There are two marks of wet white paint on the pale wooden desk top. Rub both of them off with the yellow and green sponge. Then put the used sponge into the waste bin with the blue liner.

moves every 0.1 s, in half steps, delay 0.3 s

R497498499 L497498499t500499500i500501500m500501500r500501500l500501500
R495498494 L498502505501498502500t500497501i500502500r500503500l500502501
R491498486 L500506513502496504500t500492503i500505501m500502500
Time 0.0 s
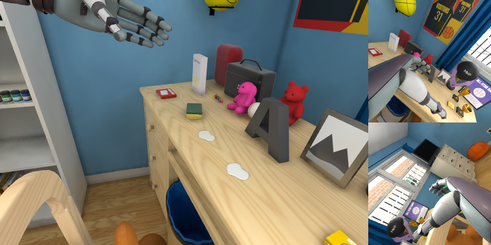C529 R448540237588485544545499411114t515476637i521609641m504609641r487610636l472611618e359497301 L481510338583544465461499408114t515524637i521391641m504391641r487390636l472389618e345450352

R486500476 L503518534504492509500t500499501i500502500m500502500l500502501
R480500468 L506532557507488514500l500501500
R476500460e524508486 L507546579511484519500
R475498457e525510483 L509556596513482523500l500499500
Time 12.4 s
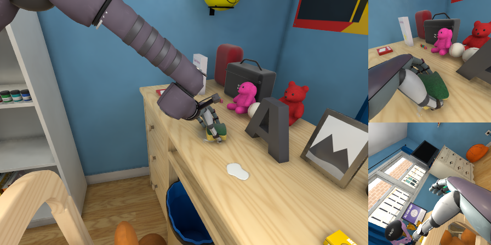C529 R442539226588485544545499411114t515476637i521609641m504609641r487610636l472611618e366498296 L527593399556582510497514401070t517503640i521418641m504418641r487416636l472423621e432491346

L441498424500500500500
L489498403
L533498407r499500500
L567500441
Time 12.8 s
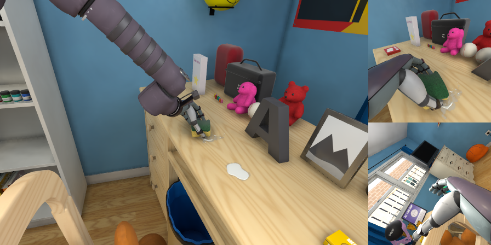C529 R442539225588485544545499411114t515476637i521609641m504609641r487610636l472611618e366498296 L514593401557582510497514401070t516503640i521418641m504418641r488415636l472423621e428485346

L578500482
L554500529
L523500553r501500500
L502498550
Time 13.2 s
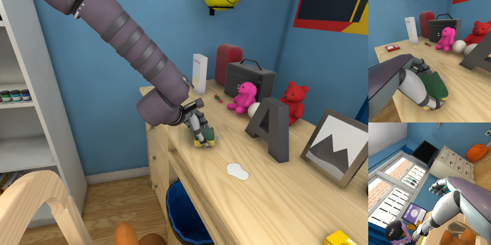C529 R442539225588485544545499411114t515476637i521609641m504609641r487610636l472611618e366498296 L519593388557582510497514401070t516503640i521418641m504418641r487414636l472423621e429483341

hold
hold
hold
hold
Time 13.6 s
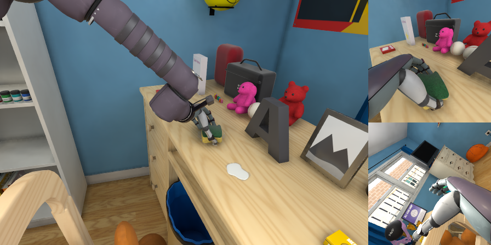C529 R442539226588485544545499411114t515476637i521609641m504609641r487610636l472611618e366498296 L524593394557582510497514401070t517503640i521418641m504418641r488414636l472423621e431488344

hold
L499486498500502500500
L502472490500504500500
L509460464500510500500t499498500
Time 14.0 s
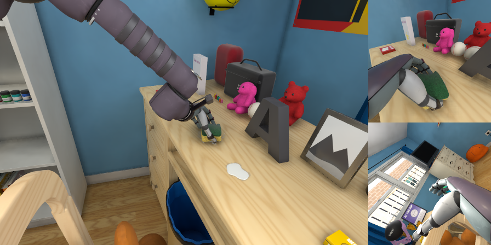C529 R442539225588485544545499411114t515476637i521609641m504609641r487610636l472611618e366498296 L523593395557582510497514401070t516503640i521418641m504418641r488414636l472423621e430488344

L519456433500516500500
L529466399500520500500
L536478382500522500500
L539488374500520500500
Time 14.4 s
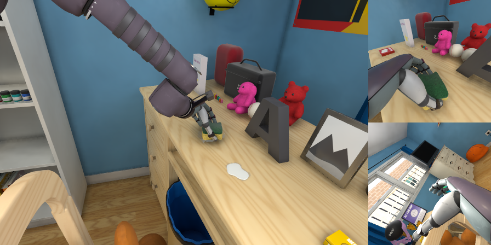C529 R442539226588485544545499411114t515476637i521609641m504609641r487610636l472611618e366498296 L524589393557582508494514401070t516504640i521418641m504418641r488413636l472423621e429486344

L536492381500520500500
L527494405500514500500
L519494433499510498500
L510496462499506498500
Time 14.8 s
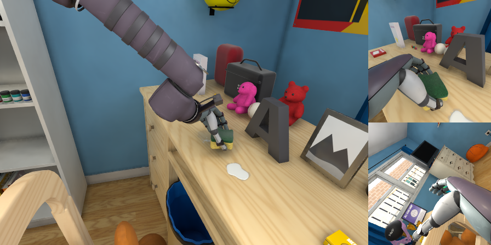C529 R442539225588485544545499411114t515476637i521609641m504609641r487610636l472611618e366498296 L531586371557582501481514403071t516504640i521419641m504418641r488413636l472423621e429483338

hold
hold
hold
hold
